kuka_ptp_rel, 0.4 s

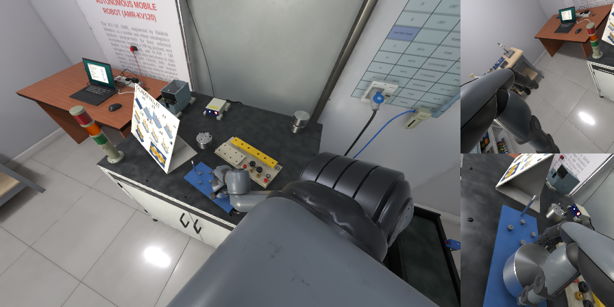R joints -26 47 -29 122 -14 -57 74, 382 -302 85, 3 -1 -100, 93 -37 3, 81, tips 17 -4 123, 28 93 125, 6 94 125, -14 43 56. L joints -1 93 49 120 98 -98 32, 429 392 634, 0 0 -100, -100 0 0, 96, tips 17 13 122, 29 -106 123, 6 -107 125, -18 -107 121. Torso joints 886. Base. Head -47 51. Camera 102 -55 755, 43 -46 -78, -73 -68 0

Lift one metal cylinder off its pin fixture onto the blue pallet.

R: PTP_REL {A1 -0.33, A2 1.42, A3 0.15, A4 0.13, A5 0.89, A6 2.29, A7 -1.32}
R: GRIP(65.6)
